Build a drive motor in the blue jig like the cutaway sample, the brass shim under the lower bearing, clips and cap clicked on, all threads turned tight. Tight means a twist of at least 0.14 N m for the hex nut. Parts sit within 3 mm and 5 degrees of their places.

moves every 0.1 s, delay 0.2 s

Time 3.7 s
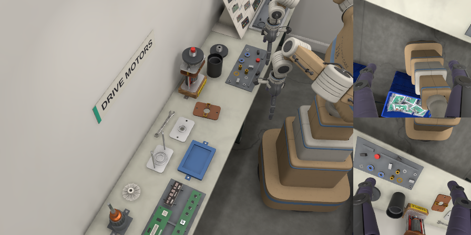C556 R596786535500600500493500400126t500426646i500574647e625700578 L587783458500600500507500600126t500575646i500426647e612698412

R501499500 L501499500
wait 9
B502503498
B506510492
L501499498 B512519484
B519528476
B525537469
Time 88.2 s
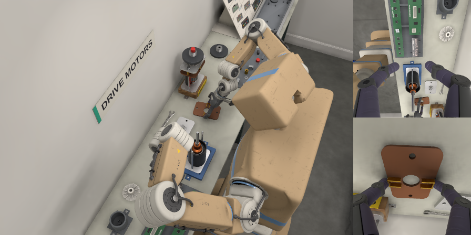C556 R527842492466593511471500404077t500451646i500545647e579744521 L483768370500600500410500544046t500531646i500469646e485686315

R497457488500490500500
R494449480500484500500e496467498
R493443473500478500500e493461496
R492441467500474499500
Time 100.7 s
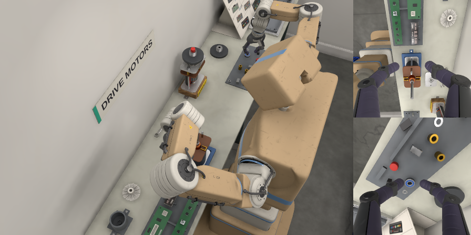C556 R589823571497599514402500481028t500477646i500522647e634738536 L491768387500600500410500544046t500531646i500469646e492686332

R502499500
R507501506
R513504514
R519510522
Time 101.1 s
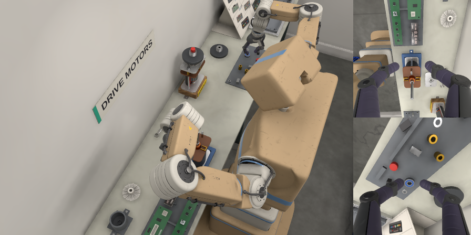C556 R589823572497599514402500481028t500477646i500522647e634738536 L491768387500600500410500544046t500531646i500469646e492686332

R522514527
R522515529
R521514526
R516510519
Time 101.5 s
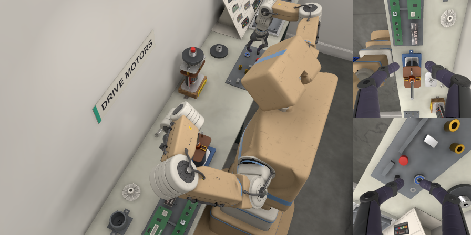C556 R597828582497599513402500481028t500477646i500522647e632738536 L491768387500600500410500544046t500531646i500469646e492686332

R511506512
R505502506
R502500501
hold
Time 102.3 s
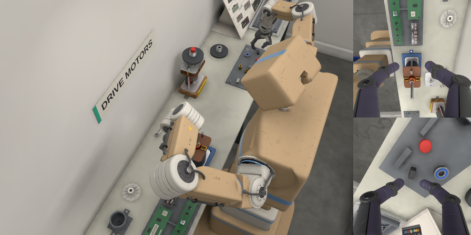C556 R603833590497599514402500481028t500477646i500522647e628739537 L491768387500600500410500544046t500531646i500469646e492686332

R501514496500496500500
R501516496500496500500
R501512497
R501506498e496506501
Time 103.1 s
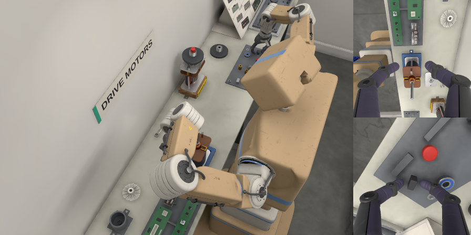C556 R603840589497599513403500477028t500477646i500522647e627741538 L491768387500600500410500544046t500531646i500469646e492686332

hold
Rt500505500i500495500
hold
Rt500505500i500495500
Rt500505500i500494500
Rt500505500i500495500
Rt500505500i500494500
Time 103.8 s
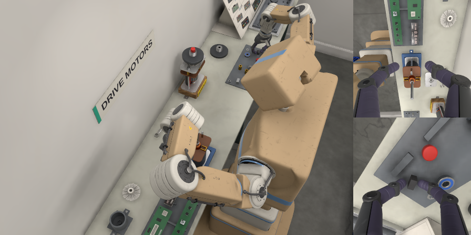C556 R603840589497599513403500477018t500483646i500517647e627741538 L491768387500600500410500544046t500531646i500469646e492686332

Rt500505500i500494500
Rt500502499i500497499
Rt500505498i500493497
Rt500508496i500488494
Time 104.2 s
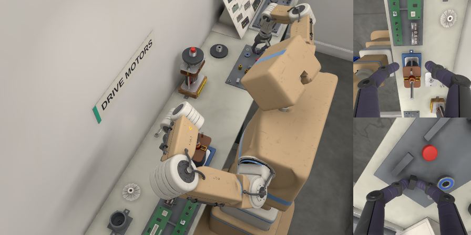C556 R603840589497599513403500477010t500487647i500513648e627741538 L491768387500600500410500544046t500531646i500469646e492686332

Rt500509496i500487494
Rt500510496i500487494
R500494498
R499488498
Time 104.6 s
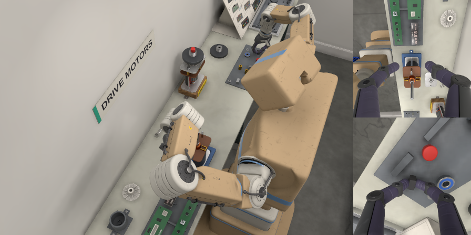C556 R604840589497599513403500477008t500488646i500512646e627741538 L491768387500600500410500544046t500531646i500469646e492686332

R494483494
R486481486
R477479476
R469475466
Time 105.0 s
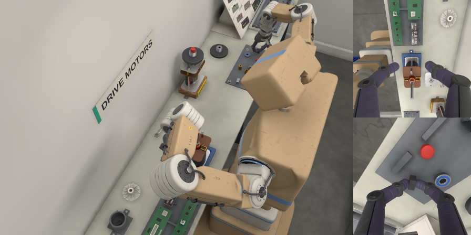C556 R601835587497599514403500477007t500488646i500512646e630739537 L491768387500600500410500544046t500531646i500469646e492686332

R466472458
R464471453499498500500
R464472450499496500500
R464474448499493500500
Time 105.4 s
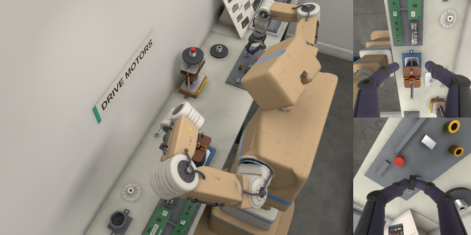C556 R587824571497599514403500476007t500488646i500512646e633738536 L491768387500600500410500544046t500531646i500469646e492686332

R465475446499490500500
R466476444498488500500e475487507 Le499500501
R467478443498486500500e469480506
R468477443499485500500e462474505
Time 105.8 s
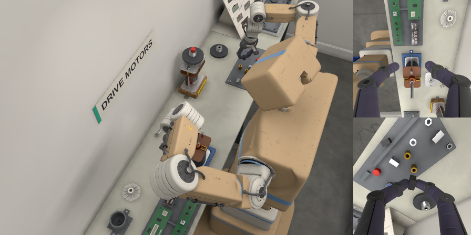C556 R574816552495599514406500465007t500488646i500512646e626735538 L491768387500600500410500544046t500531646i500469646e492686332

R470478442499485499500e457468503
R471479442499484499500e451465498
R470479440498484500500e448459491
R471479440498484500500e446459484
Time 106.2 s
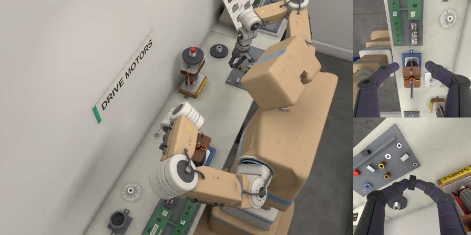C556 R558806527492599513417501444007t500488646i500512646e609722539 L491768387500600500410500544046t500531646i500469646e492686332

R472478439499483499500e444463479
R473479440499483499500e446469474
R473479439498484499500e450472469
R473478438498485500500e453474463
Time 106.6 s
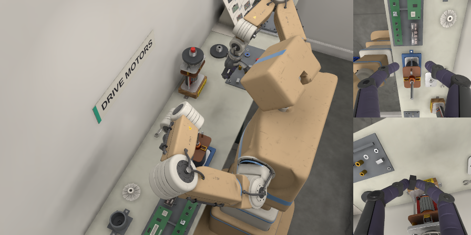C556 R548798506490599511430501428007t500488646i500512646e586707531 L491768387500600500410500544046t500531646i500469646e492686332

R474478438498486500500e458477460
R475478439499487500500
R476477440499489499500
R475476439499491500500
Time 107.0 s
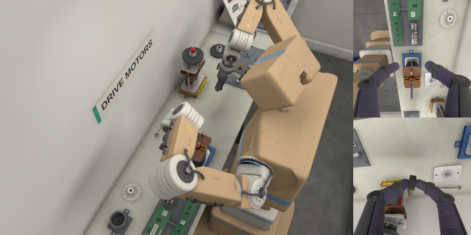C556 R536790482488599508446500416007t500488646i500512646e568696514 L491768387500600500410500544046t500531646i500469646e492686332

R477477444499494500500
R480478449e483488456
R484482459e489491464
R489487470e492495473
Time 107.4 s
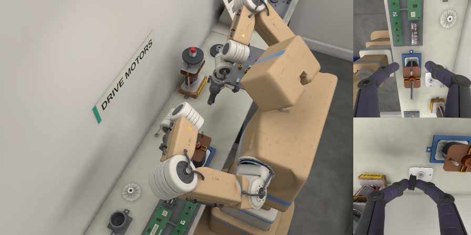C556 R526780458488599507456501410007t500488646i500512646e558690495 L491768386500600500410500544046t500531646i500469646e492686332

R494493483e496498486
R498497494
hold
hold
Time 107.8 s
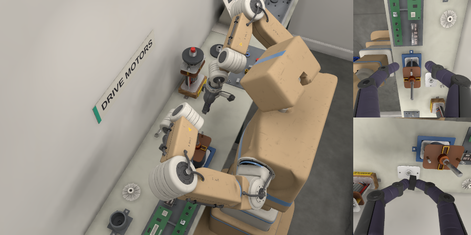C556 R521776447488599507456501410007t500488646i500512646e556688487 L491768386500600500410500544046t500531646i500469646e492686332

hold
hold
hold
R503499502
hold
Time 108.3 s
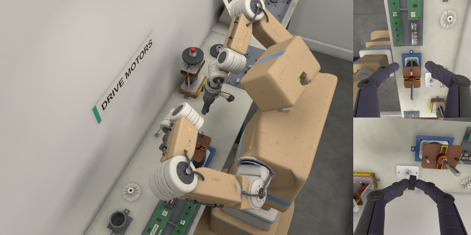C556 R521776447488599506456500410007t500488646i500512646e556688487 L491768386500600500410500544046t500531646i500469646e492686332

hold
hold
B499502500
B496509500
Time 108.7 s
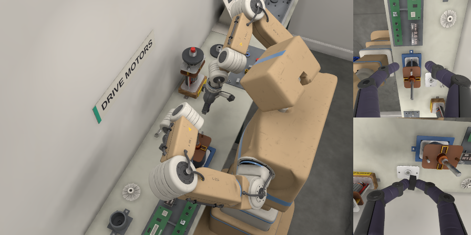C556 R521776447488599506456500410007t500488646i500512646e556688487 L491768386500600500410500544046t500531646i500469646e492686332

B492521500
B487533500
B484540500
B483542500
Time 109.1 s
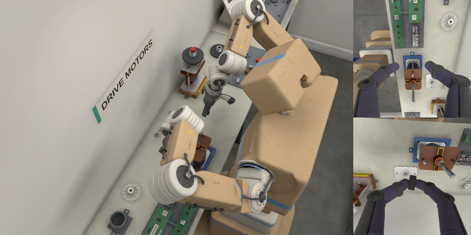C556 R521776440487599506456500410007t500488646i500512646e555688479 L490768379500600500410500544046t500531646i500469646e492686323

R501499500 B485537501
B488529501
B493516500
hold
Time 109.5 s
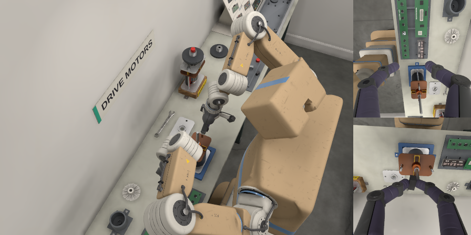C556 R519776421488599507457501410007t500488646i500512646e554688463 L489768360500600501410500544046t500531646i500469646e490686307

hold
hold
hold
hold
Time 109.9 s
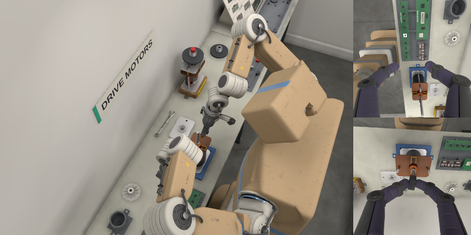C556 R519776421488599506456500410007t500488646i500512646e554688461 L489768361500600500410500544046t500531646i500469646e490686306

hold
hold
R502501501
R501509500
